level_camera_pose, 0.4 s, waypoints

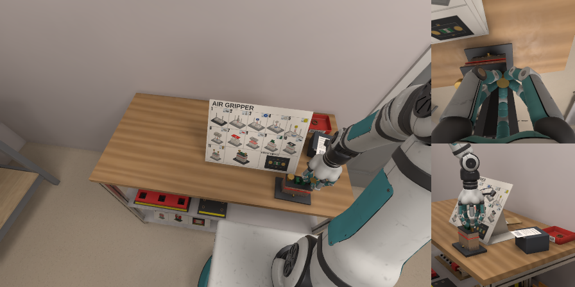R 378 733 338, 0 100 0, 30 0 -95, 20, tips 0 -17 146, 16 -6 146, 11 14 146, -11 15 146, -17 -6 146. Base. Camera 867, 0 82 57, 100 0 0
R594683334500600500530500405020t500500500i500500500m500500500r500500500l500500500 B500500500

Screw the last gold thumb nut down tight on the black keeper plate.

R595683334500600500472500404005t500512493i482507489m487487489r511487491l520503489
